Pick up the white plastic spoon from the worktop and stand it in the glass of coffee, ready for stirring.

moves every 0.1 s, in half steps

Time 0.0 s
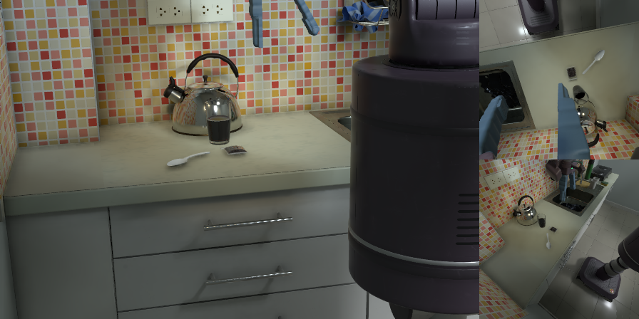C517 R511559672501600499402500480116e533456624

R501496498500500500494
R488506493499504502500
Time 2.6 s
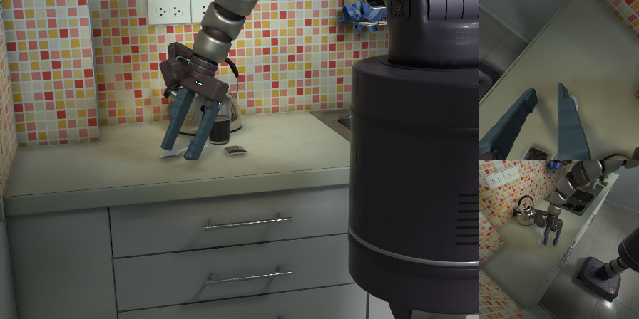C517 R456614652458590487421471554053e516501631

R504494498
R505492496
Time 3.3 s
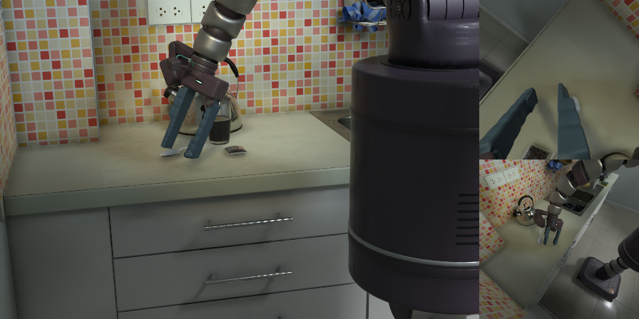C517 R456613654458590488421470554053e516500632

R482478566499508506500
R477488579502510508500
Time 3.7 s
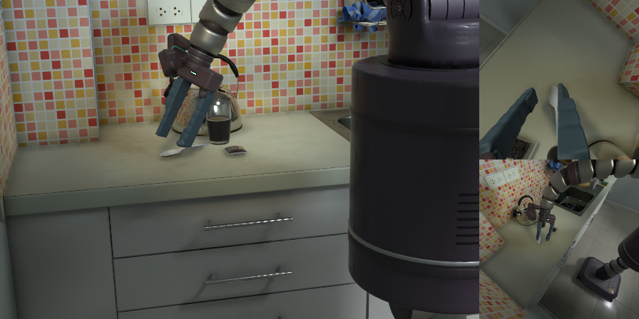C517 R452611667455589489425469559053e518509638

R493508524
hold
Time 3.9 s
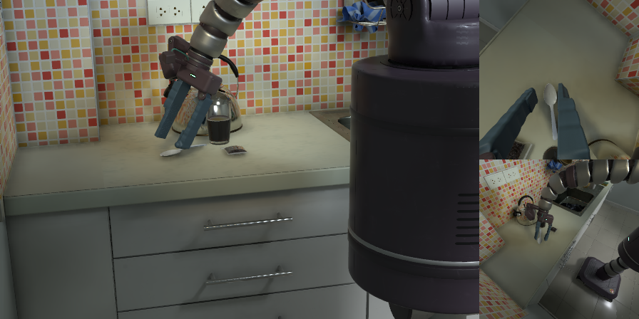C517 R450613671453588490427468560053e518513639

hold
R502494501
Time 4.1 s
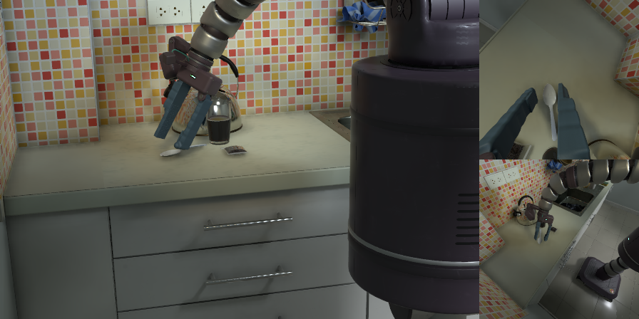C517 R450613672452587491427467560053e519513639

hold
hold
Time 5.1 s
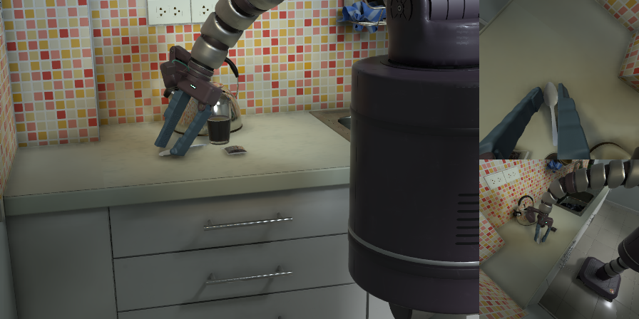C517 R450619673452587492428467561038e518519639

R502502497
R501504498500500500492
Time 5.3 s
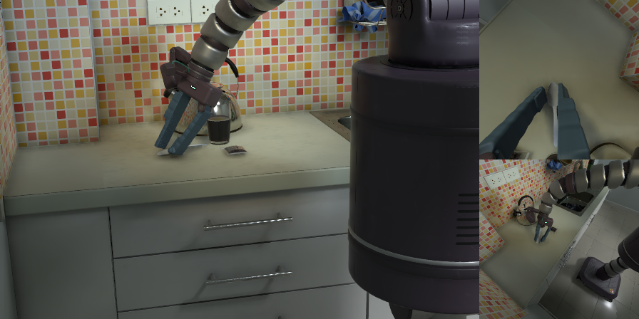C517 R450619673452587491428467561027e518519639

R503506499
R504506498500500500493
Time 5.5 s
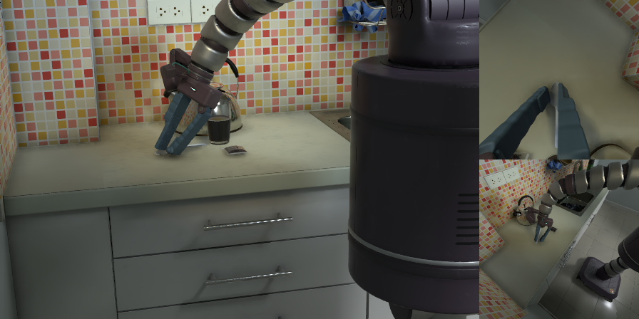C517 R450620673452588491428467561019e518521639

R502504497
R501504498
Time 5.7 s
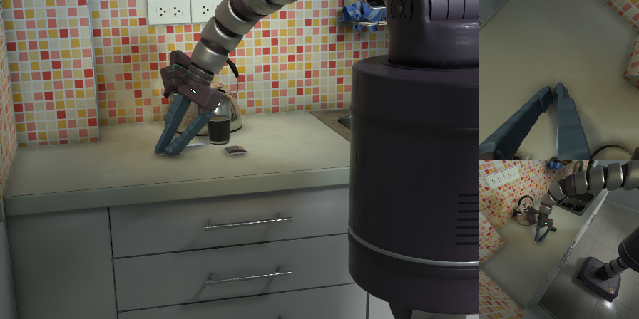C517 R450621673453588491428467561015e518522639

hold
R503500499500500500492
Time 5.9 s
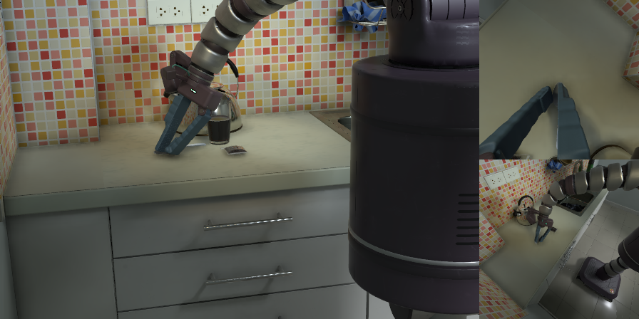C517 R450621673452588491428467561015e518522639

R501500498500500500492
hold
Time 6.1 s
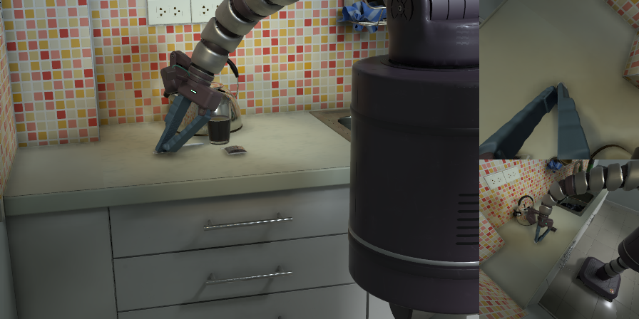C517 R450622673453588491428467561004e518522639

R501498498502500501495
hold
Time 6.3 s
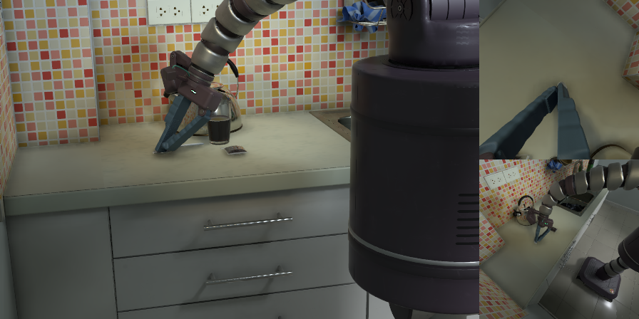C517 R450622673452588492428466561000e518522639

hold
hold
hold
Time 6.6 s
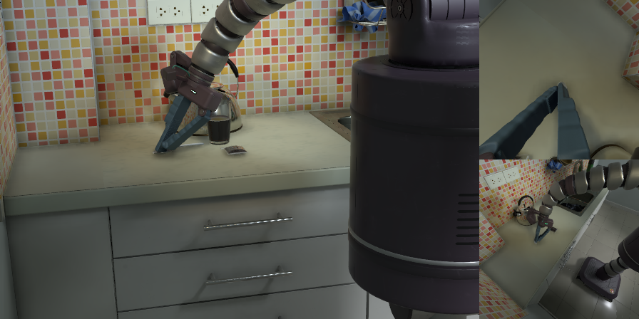C517 R450622673452588492428466561000e518521639

R500498477497496501500
R497498454497492501500
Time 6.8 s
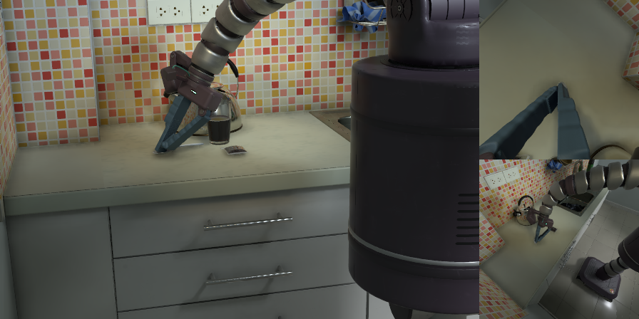C517 R450622673452587492428466561000e519521639

R494500431500486500500
R493498422500484500500
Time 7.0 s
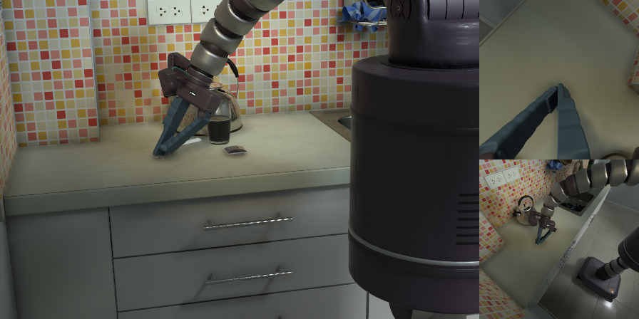C517 R449622665452587490425466557000e518517637

R493498413498482499500
R492500414497482498500
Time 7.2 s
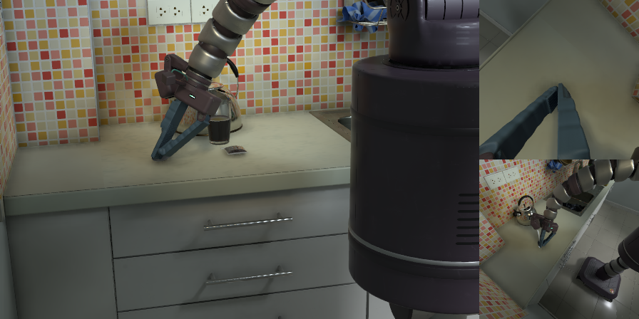C517 R449622656453587487422465552000e517513634

R494500420497484498500
R495496434498486499500
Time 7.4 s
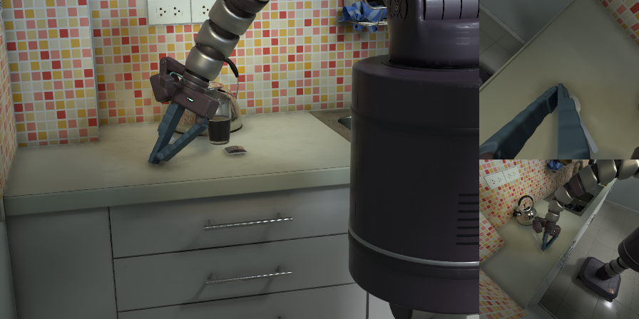C517 R449622650454587485420466549000e515511632

R502498501500500500500
hold
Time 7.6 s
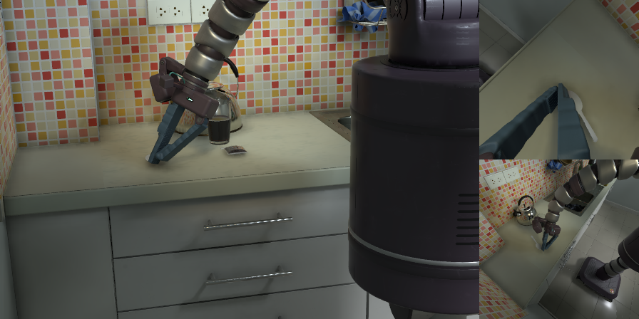C517 R449622650454587485420466549000e515512632

R503496499
hold
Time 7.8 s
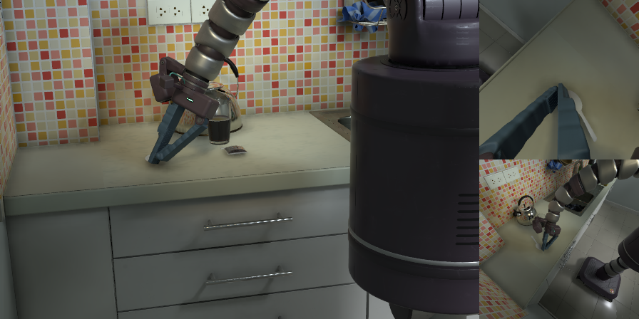C517 R449622650454587485420466549000e515511632

hold
R504476498504496498510
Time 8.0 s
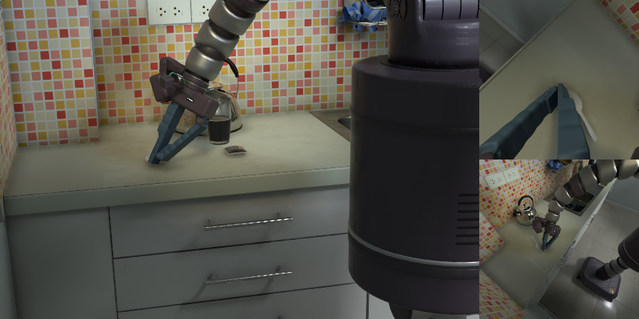C517 R449622650454587485420466549000e516512632

R504460500509492493525
R496462511512488488500
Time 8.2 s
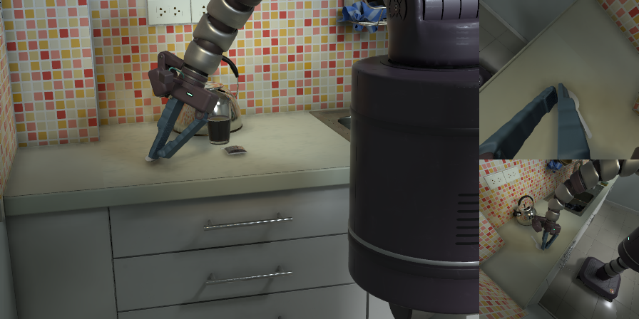C517 R449618650456589487418466546013e514507630

R485478521515484486528
R478488529518482485500
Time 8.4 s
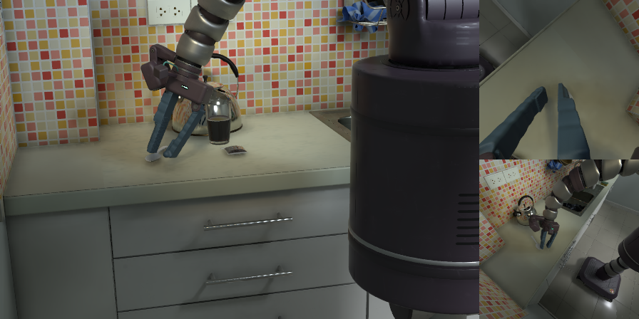C517 R447616653462592489413468539035e510505629

R477494535521480484515
R478500533521482484500
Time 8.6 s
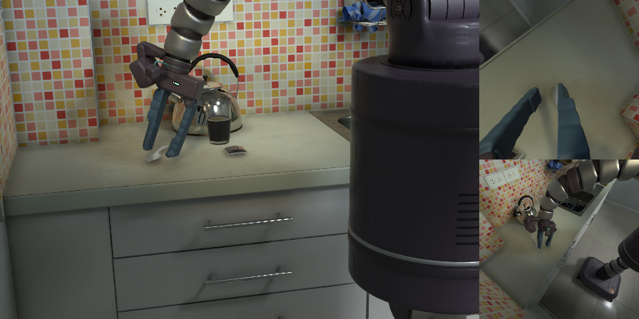C517 R445615657468595493409472529050e505508629

R478502533521484487500
R486506524518486490500
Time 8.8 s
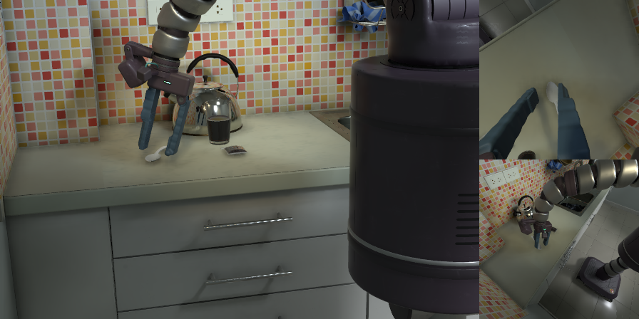C517 R442616660475597498405475521050e501511627

R490504517513490494500
R496500507506494497500
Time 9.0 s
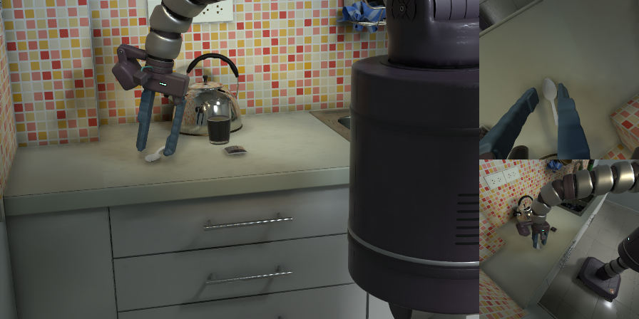C517 R441617663478597501404478516050e498514626

R501498503504498500503
R501498498502500501503
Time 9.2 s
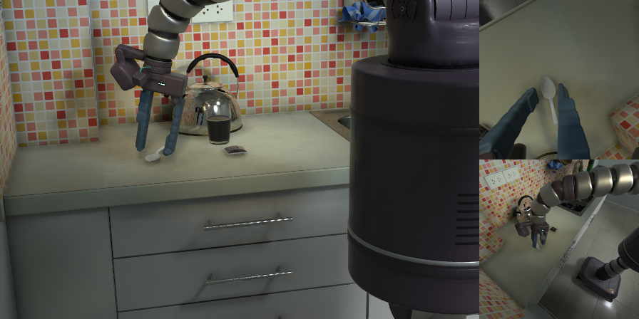C517 R440617663478597502404478514053e498515626

hold
hold
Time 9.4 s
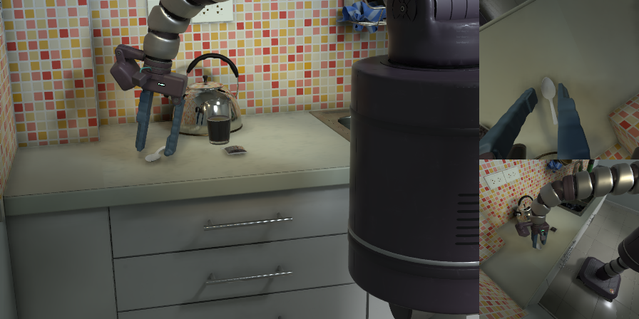C517 R440617663478597503404478515053e498515626

hold
R503506499500502500495
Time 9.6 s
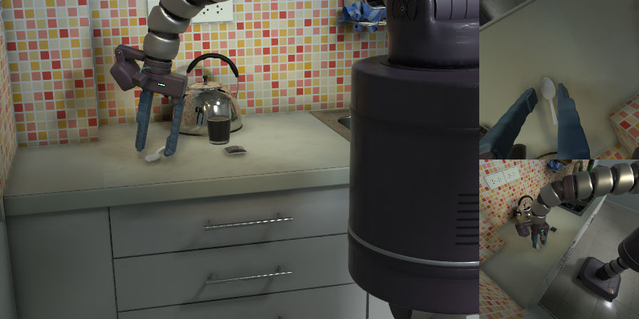C517 R440617663478597503404478515050e498515626

R502514501
R500516500
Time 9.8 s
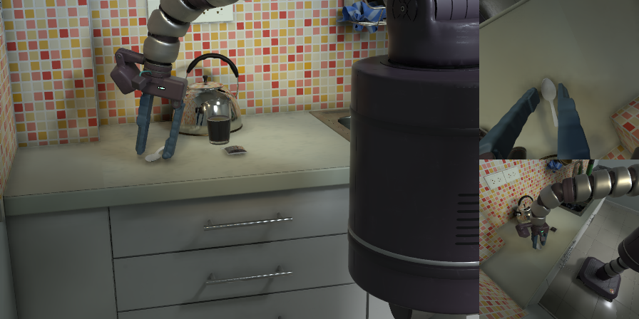C517 R440620663478598502404478516048e498517626

R500512500502500501497
R502506501
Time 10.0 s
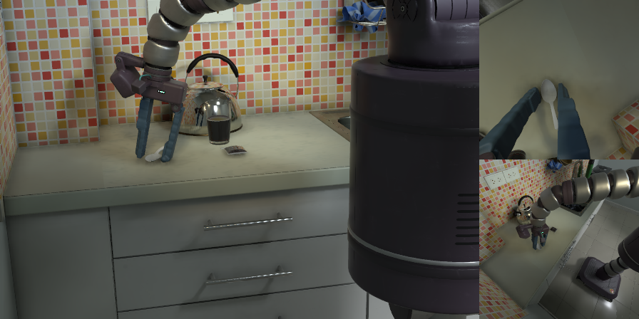C517 R440622663478598503404478515045e497519626

R503502499502500501493
R503502499
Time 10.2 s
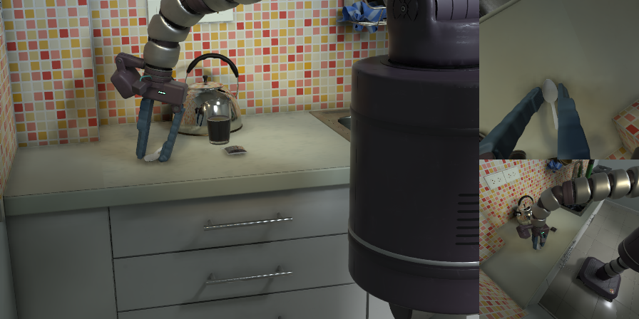C517 R440622663478598503404478515038e497519625

R500502500500500500492
R501502498
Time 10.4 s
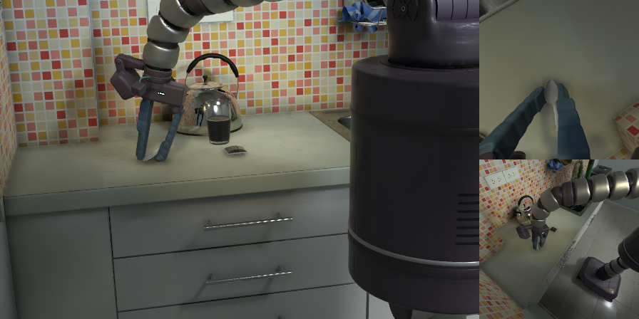C517 R440622663479598503404478515030e497521625

R503502499501500503492
R503502499
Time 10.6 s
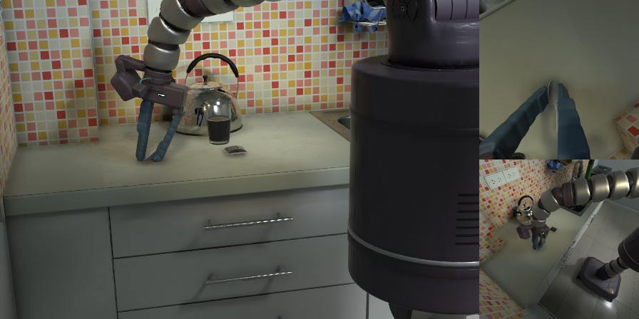C517 R440623664478597503404478516022e497521625

R503502499
hold
